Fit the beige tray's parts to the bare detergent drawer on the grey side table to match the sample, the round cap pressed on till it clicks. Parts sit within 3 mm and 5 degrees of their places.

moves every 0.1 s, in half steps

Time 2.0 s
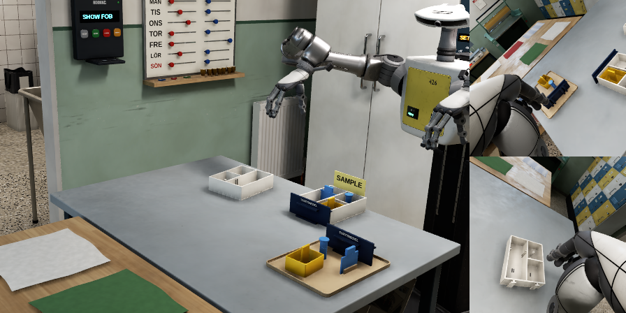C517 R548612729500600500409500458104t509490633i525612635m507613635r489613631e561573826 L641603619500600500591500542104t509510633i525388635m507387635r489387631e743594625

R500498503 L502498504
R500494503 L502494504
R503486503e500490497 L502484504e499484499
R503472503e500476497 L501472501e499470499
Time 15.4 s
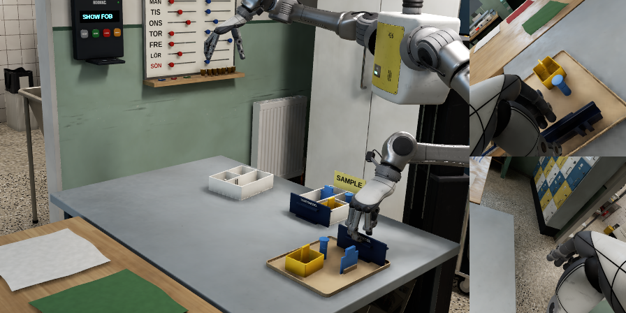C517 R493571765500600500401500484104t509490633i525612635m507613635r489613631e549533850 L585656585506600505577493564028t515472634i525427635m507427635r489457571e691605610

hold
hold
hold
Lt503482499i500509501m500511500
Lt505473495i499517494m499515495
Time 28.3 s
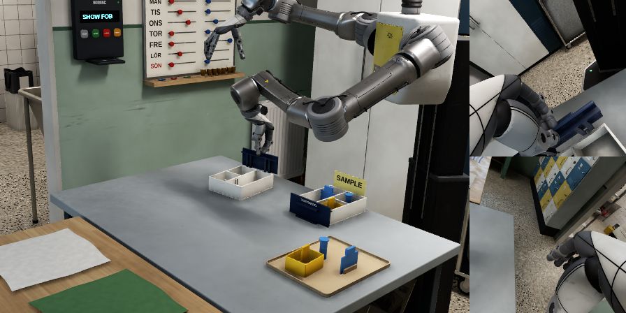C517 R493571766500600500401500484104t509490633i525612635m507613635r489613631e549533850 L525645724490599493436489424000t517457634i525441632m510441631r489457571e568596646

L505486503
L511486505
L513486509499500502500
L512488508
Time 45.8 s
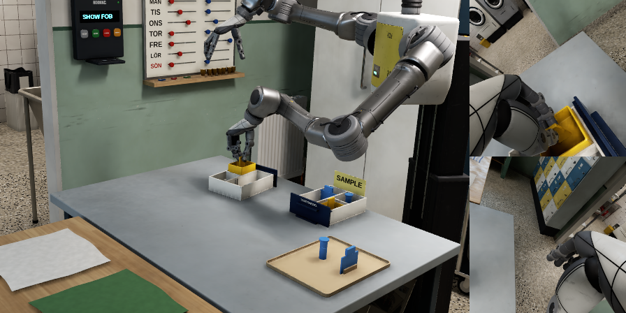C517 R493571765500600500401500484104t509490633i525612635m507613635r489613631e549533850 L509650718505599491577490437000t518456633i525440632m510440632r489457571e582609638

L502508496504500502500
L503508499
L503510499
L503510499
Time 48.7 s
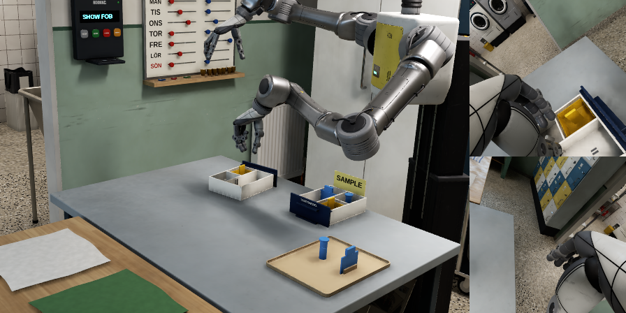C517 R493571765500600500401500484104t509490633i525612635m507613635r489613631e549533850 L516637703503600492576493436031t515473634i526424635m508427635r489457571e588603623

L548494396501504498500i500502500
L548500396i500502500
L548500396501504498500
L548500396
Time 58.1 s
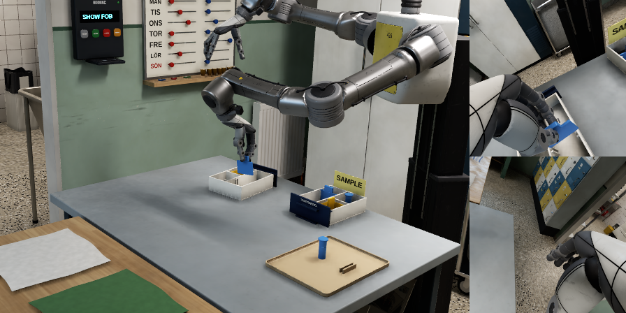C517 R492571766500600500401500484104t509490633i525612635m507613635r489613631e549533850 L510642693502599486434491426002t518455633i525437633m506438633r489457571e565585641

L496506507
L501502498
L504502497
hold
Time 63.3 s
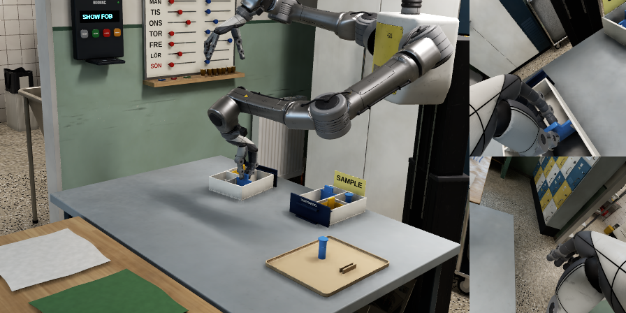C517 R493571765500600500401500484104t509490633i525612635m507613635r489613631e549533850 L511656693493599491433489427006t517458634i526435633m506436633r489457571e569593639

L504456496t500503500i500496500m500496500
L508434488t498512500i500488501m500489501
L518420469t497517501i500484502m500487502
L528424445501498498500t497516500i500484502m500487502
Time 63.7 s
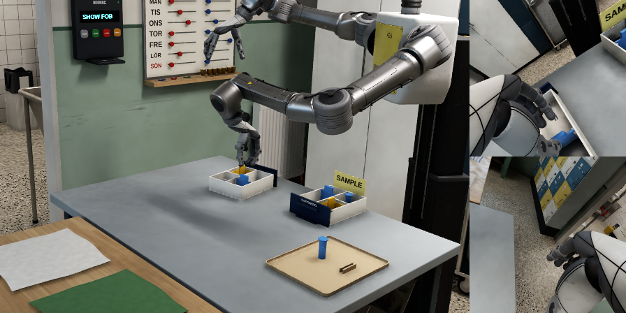C517 R493571766500600500401500484104t509490633i525612635m507613635r489613631e549533850 L513643689493599491433488427032t515471634i526421635m506424634r489457571e570588634

L539444419504498497500i500491501
L546466404i500497500m501497500
L550486395502500496500t500502500i500501500m501500500e551484429
L550496395502498496500i500502500m500501500e554482433
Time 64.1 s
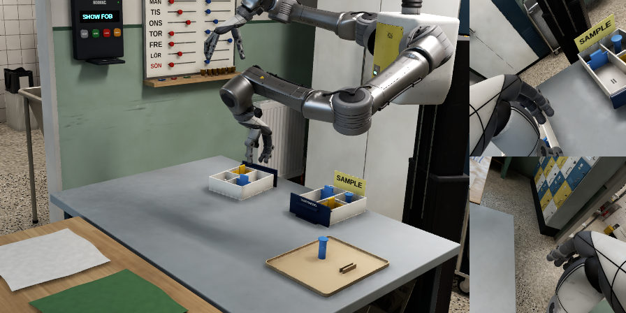C517 R493571765500600500401500484104t509490633i525612635m507613635r489613631e549533850 L521636670494600493434490426044t514478634i526416635m507419635r489457571e579584618

L549500397504498497500i500502500
L551500398504498497500i500502500
L551500398502500496500i500503500
L549498397502500496500
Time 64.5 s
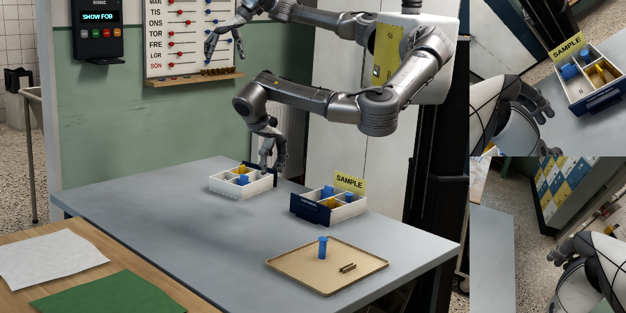C517 R493571765500600500401500484104t509490633i525612635m507613635r489613631e549533850 L531637649495600495434493425043t514478634i526419635m506420635r489457571e593581605

L549498399502498496500
L549498399
L549500399501500498500
L550498400502500496500
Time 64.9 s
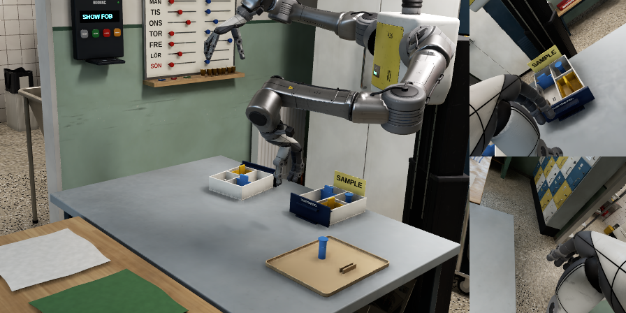C517 R493571765500600500401500484104t509490633i525612635m507613635r489613631e549533850 L540637627497600497435495424042t514478634i526420635m506420635r489457571e605577596

L550500400502498496500
L548500401501498498500
L549502402501500498500
L548508401501500498500e528478485
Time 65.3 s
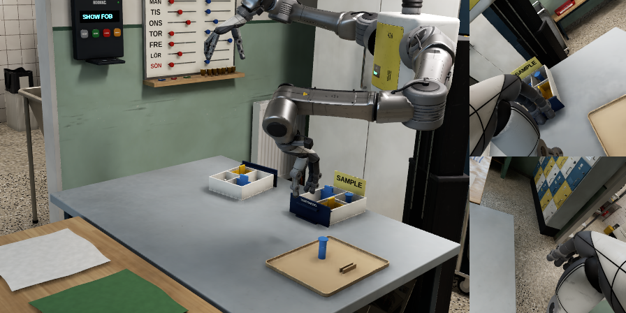C517 R493571765500600500401500484104t509490633i525612635m507613635r489613631e549533850 L550637606498600499435498424042t514478634i526420635m506420635r489457571e616573590

L547522403501498498500e521490490
L546534404501498498500e515504496
L545544415e509512500
L539544423499500497500
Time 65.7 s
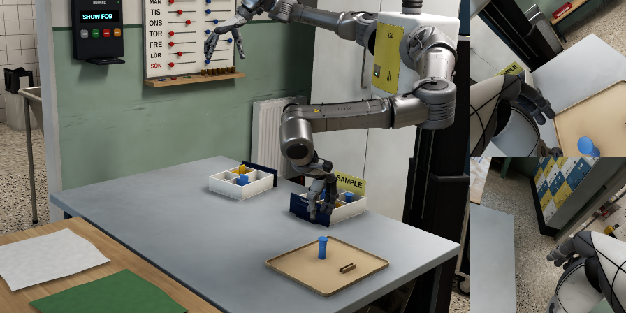C517 R493571765500600500401500484104t509490633i525612635m507613635r489613631e549533850 L559645587499600500436500423042t514478634i526420635m506420635r489457571e621572589

L528532449
L515516474
L505504494
hold
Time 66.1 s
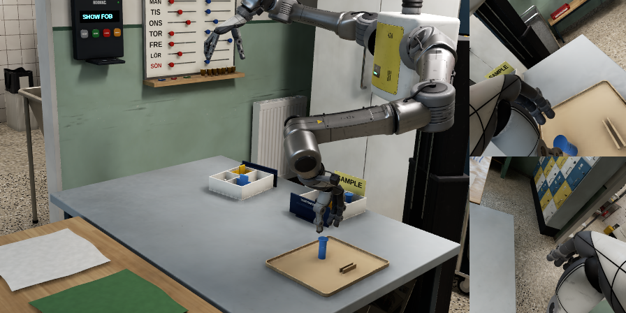C517 R493571765500600500401500484104t509490633i525612635m507613635r489613631e549533850 L561649581500600500436500423042t514478634i526420635m506420635r489457571e621573589

L503498504
hold
hold
hold
L500496504
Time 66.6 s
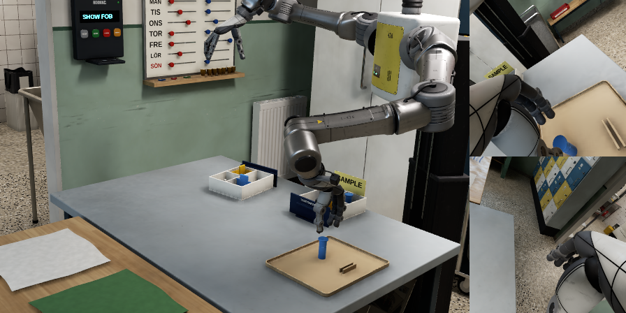C517 R493571765500600500401500484104t509490633i525612635m507613635r489613631e549533850 L561649581500600500436500423042t514478634i526420635m506420635r489457571e621573589

L498496508
hold
hold
hold
L502502501
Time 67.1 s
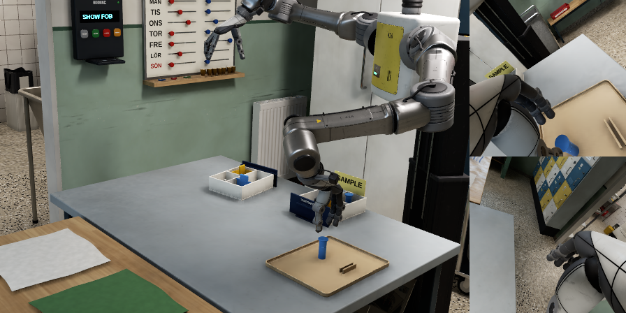C517 R493571765500600500401500484104t509490633i525612635m507613635r489613631e549533850 L561649582500600500436500423042t514478634i526420635m506420635r489457571e620574589

L501508503
L500524504
L498538504
L498546504
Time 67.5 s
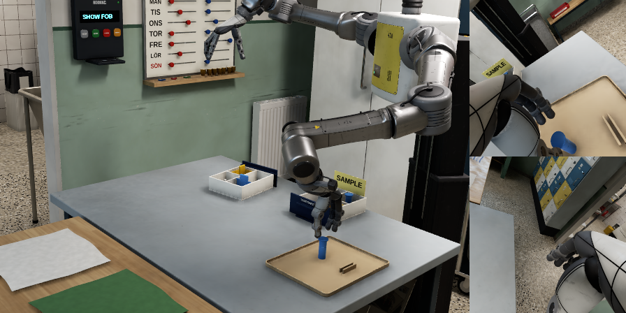C517 R493571765500600500401500484104t509490633i525612635m507613635r489613631e549533850 L560654582500600500436500423042t514478634i526420635m506420635r489457571e619577590

L498544504501500503500
L499530502
L501516503
hold
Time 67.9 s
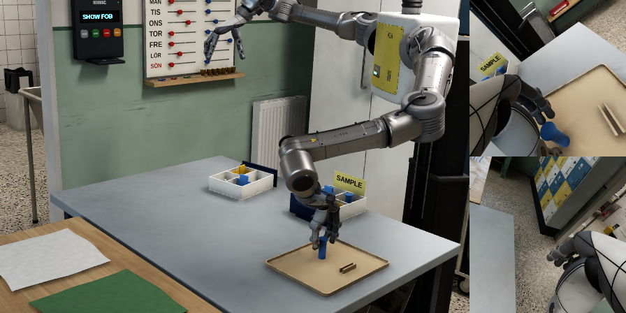C517 R493571765500600500401500484104t509490633i525612635m507613635r489613631e549533850 L560661582499600501436500423042t514478634i526420635m506420635r489457571e617581592

hold
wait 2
Lt500499500i500501500m500501500
Lt501496500i500504500m500504500
hold
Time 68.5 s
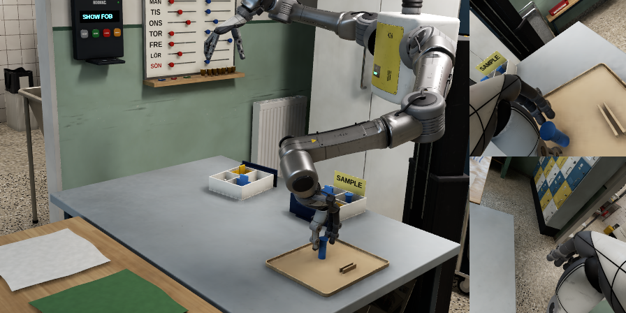C517 R493571765500600500401500484104t509490633i525612635m507613635r489613631e549533850 L560661582499600500436500423040t514477634i526422635m506421635r489457571e617581592

Li500504500m500504500
Lt500497500i500504500m500504500
Li500504500m500504500
Lt500497500i500504500m500504500
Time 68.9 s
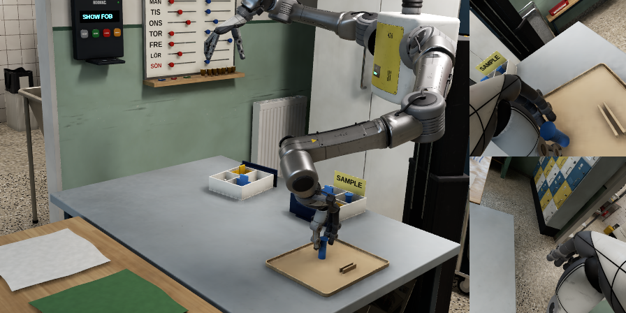C517 R493571765500600500401500484104t509490633i525612635m507613635r489613631e549533850 L560661582499600500436500423030t515473634i526427635m506427635r489457571e617581592

Lt500497500i500504500m500504500
Lt500497500i500504500m500504500
Lt500497500i500504500m500504500
Lt500497500i500504500m500504500
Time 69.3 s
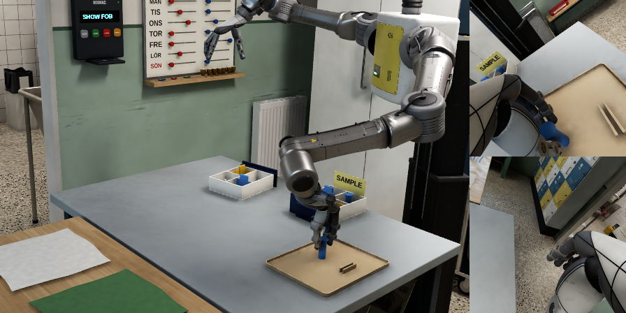C517 R493571765500600500401500484104t509490633i525612635m507613635r489613631e549533850 L560661582499600500436500423022t515470634i526432635m506432635r489457571e617581592

Lt501497500i500504500m500504500
Lt501496500i500504500m500504500
Li500504500m500504500
Lt501496500i500504500m500504500
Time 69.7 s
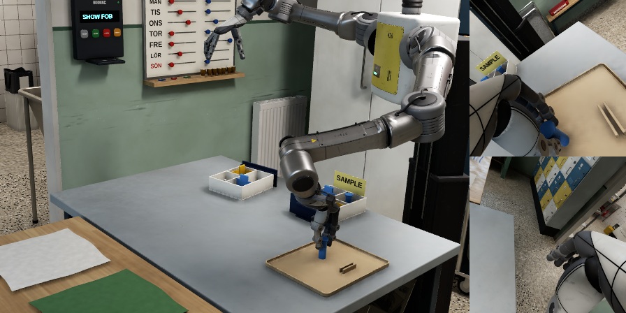C517 R493571765500600500401500484104t509490633i525612635m507613635r489613631e549533850 L560661582499600500436500423014t516467634i526436635m506437635r489457571e617581592

Lt500501500i500499500m500504500
Lm500504500
Lm500502500
Lt501494499i499504499m500500499r500500499
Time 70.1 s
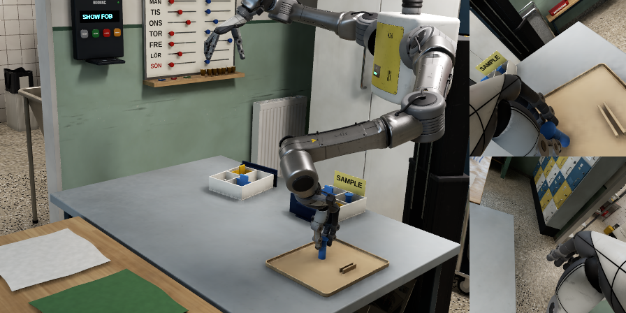C517 R493571765500600500401500484104t509490633i525612635m507613635r489613631e549533850 L560661582499600500436500423014t515468634i526435635m506440636r489457571e617581592

Lt501490498i499505499m500501499r500500497
Lt501493499m500501499
Lt500494499m500502499r500500497
Lt500493499i499505499m500503499r500500497
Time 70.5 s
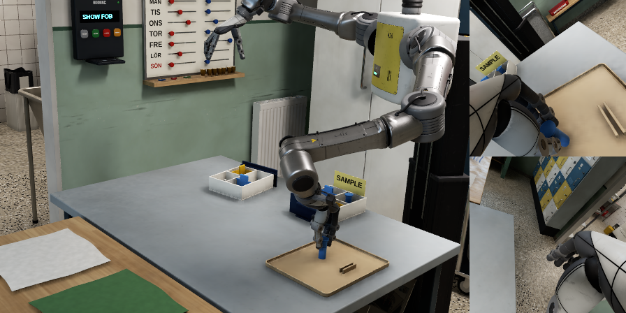C517 R493571765500600500401500484104t509490633i525612635m507613635r489613631e549533850 L560661582499600500436500423012t516466634i526437635m506439635r489457568e617581592

Lt500492498r500500497
Lt500492498r500500497
Lt500493498i499505498r500499497
L501492503
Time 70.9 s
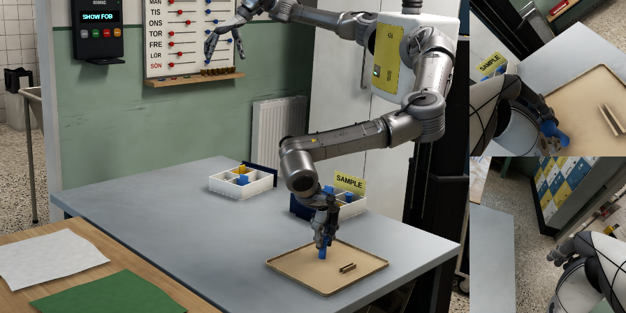C517 R493571765500600500401500484104t509490633i525612635m507613635r489613631e549533850 L560661582499600500436500423011t516465634i526437636m506439635r489457564e617581592

L501480503
L500456504t500493498r500499498
L498432513
L487418529
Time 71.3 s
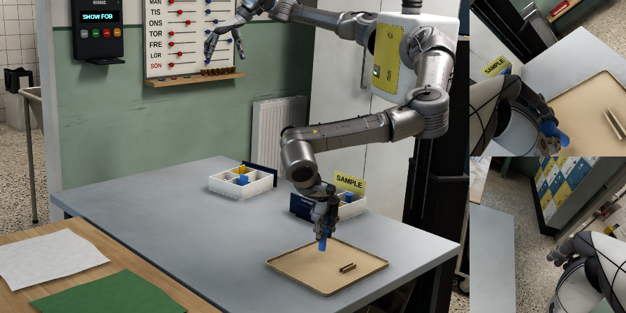C517 R493571765500600500401500484104t509490633i525612635m507613635r489613631e549533850 L559653583499600500436499423011t516466634i526437635m506440635r489455562e619577590

L475418550t500491497i499506498m500503498r500499499e487458491
L463434573501500498500t500490497m500504498e474460498
L453450588t501489497i499507498r500499499e463478506
L449472597t500489497e454502515
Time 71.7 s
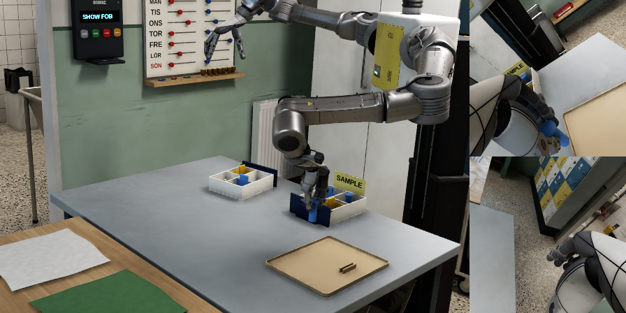C517 R493571765500600500401500484104t509490633i525612635m507613635r489613631e549533850 L552640596499600500436499423011t516465634i526437635m507440635r489454561e616569589

L448488599t500489497
L448498599t500490497
L449500597t500490497
L449498597t500490497
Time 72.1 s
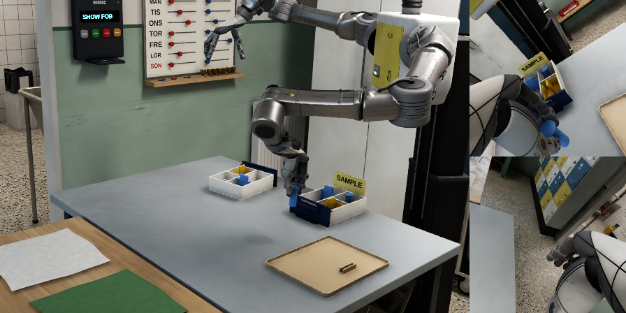C517 R493571765500600500401500484104t509490633i525612635m507613635r489613631e549533850 L541639616500600500436500423010t516465634i526437636m507440635r489454561e607573594

L450498600503500499500t500490497
L450498600t500490497
L448498599t500490497e435516545
L448498599t500490497
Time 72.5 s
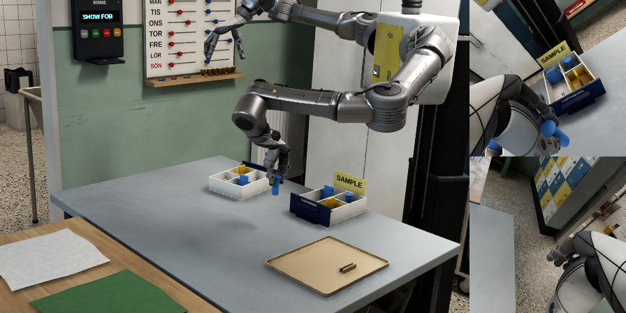C517 R493571765500600500401500484104t509490633i525612635m507613635r489613631e549533850 L531639636501600501436501423010t516465634i526437636m507440635r489454561e595577602

L449498597t500490497
L451500598t500490497
L449498597t500490497
L449498597500500500500t500490497
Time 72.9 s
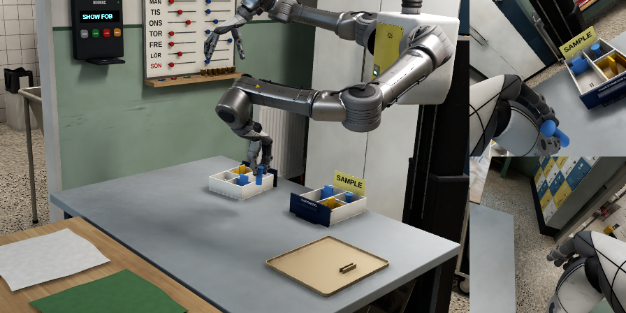C517 R493571765500600500401500484104t509490633i525612635m507613635r489613631e549533850 L520639657501600501436501423010t516465634i526437636m507440635r489454561e582581613

L449498597t500490497
L449498597t500490497e436500578
L449498597t500490497e436494582
L450500596t500490497
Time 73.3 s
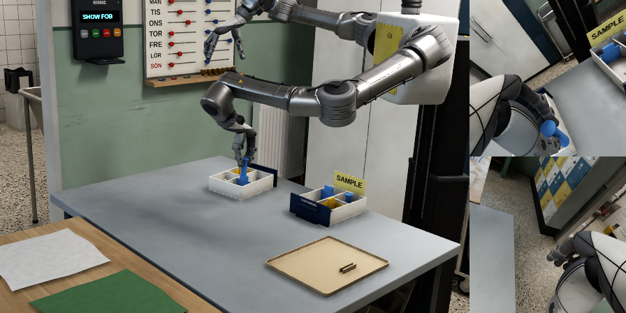C517 R493571765500600500401500484104t509490633i525612635m507613635r489613631e549533850 L509639677502600501436502423010t516465634i526437636m507440635r489454561e569581629

L450508596t500490497
L451522594502500501500t500490497
L456536588t500490497
L469544567t500490497
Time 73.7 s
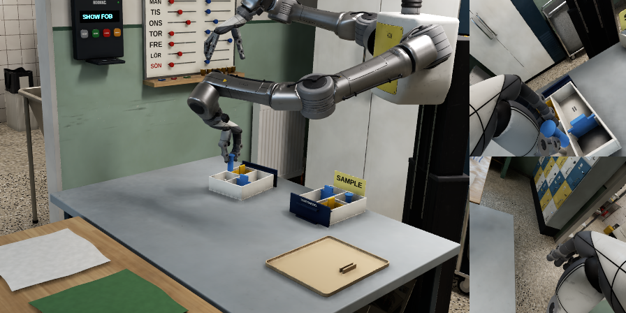C517 R493571765500600500401500484104t509490633i525612635m507613635r489613631e549533850 L498643696503600501436503423010t516465634i526437636m507440635r489454561e559581651

L478542543t500490497
L490530520t500490497
L500516504t500490498
Lt500490498
